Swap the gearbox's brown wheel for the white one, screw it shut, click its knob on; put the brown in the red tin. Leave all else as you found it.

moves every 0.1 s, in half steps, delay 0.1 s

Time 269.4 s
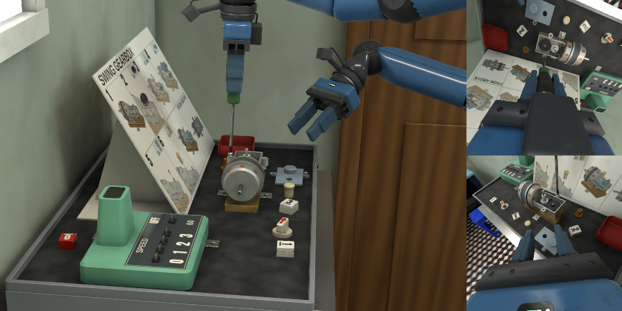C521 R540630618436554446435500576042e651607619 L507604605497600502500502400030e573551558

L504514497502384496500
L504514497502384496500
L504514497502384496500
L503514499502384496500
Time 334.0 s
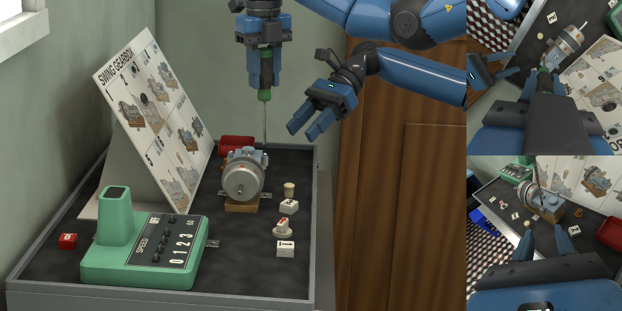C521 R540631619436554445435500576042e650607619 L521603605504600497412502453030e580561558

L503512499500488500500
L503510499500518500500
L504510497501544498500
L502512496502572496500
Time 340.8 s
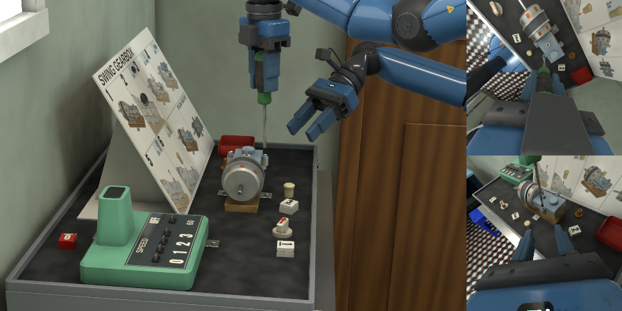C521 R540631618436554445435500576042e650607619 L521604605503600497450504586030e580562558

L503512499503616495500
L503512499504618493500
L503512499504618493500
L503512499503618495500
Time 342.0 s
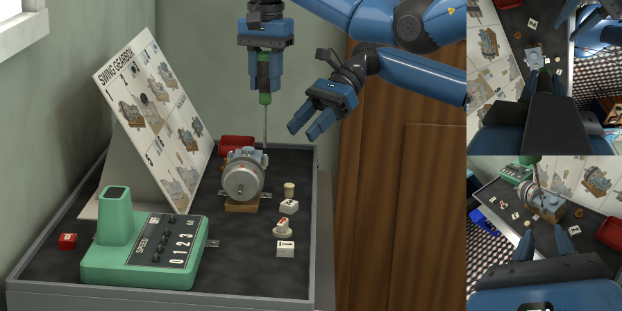C521 R540631618436554445435500576042e650607619 L522604605503600497584496446030e581563558

L501508498501584494500
L500506500500548496500
L501506498499516497500
hold
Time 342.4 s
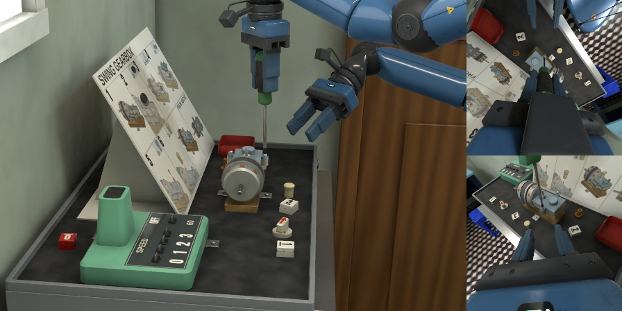C521 R540631618436554445435500576042e650607619 L522604605504600497548495413030e580563558

hold
L500498500501498498500
L499490502499492497500
L499488502498478499500
L500492500499462502500
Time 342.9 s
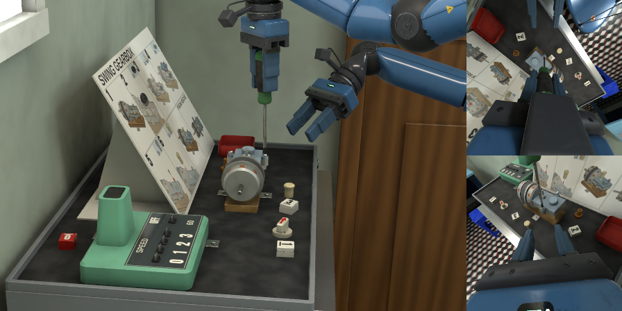C521 R540631618436554445435500576042e650607619 L522604605504600497549495413030e580562558

L502496501498434504500
L502498501495408504500
L500498500494392504500
L500498500496386503500
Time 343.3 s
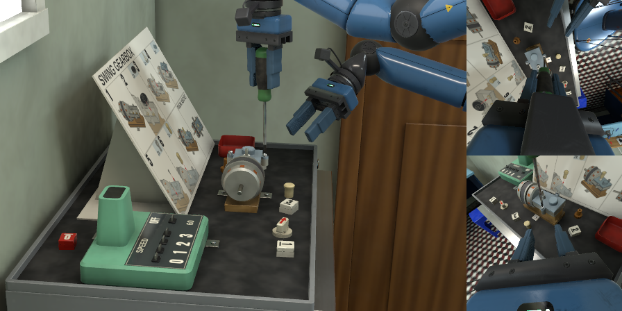C521 R540631619436554445435500576042e650607619 L522603605504600497585495448030e580561558

L499500502495386504500
L500500500495386504500
L500498500495384504500
L500500500495384504500
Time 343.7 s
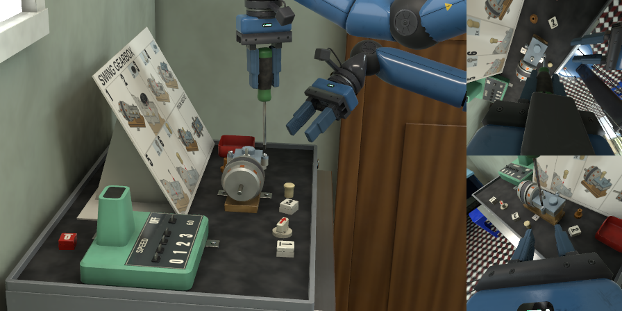C521 R540631619436554445435500576042e650607619 L521603606504600497594497533030e580561559

L500498500495386504500
L500498500496386503500
L498498499496384503500
L499500497495384504500
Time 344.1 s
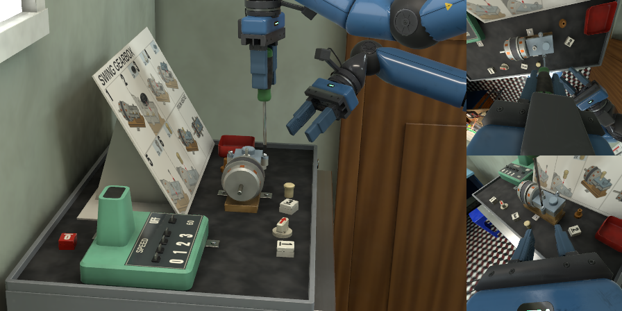C521 R540631619436554445435500576042e650607619 L521603606504600497534502594030e580561559

L499500497495386504500
L501500498495386504500
L501498498495384504500
L503498499495384504500
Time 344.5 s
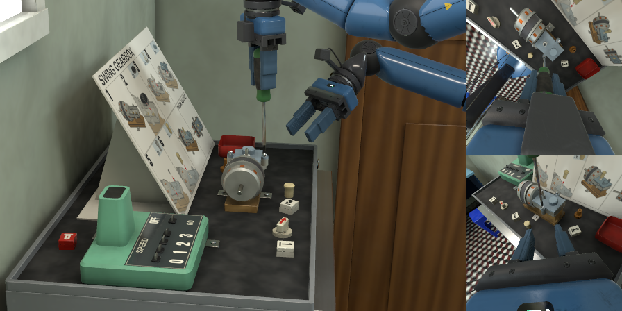C521 R540631619436554445435500576042e650607619 L521603605504600497458505591030e580561558

L500498500495386504500
L500500500495386504500
L501498498495386504500
L503498499495386504500
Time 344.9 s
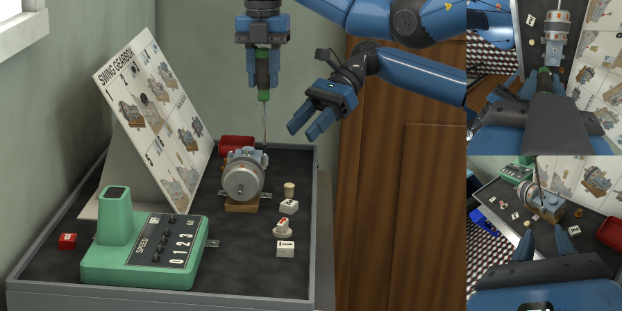C521 R540631619436554445435500576042e650607619 L521603605504600497401504513030e580561558

L503500499496398503500
L503502499496418503500
L501508498499454502500
L503512499500488500500
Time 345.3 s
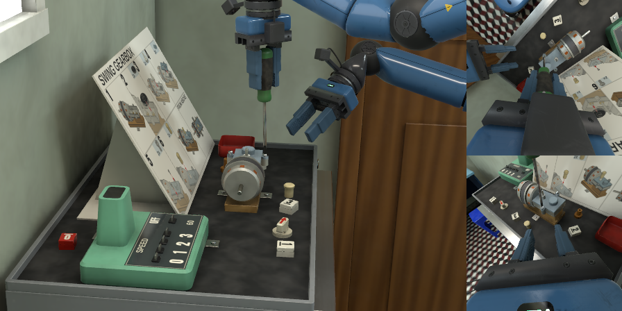C521 R540631619436554445435500576042e650607619 L521603605504600497420501440030e580561558

L503510499500518500500
L504510497501544498500
L502512496502574496500
L502512496503596495500
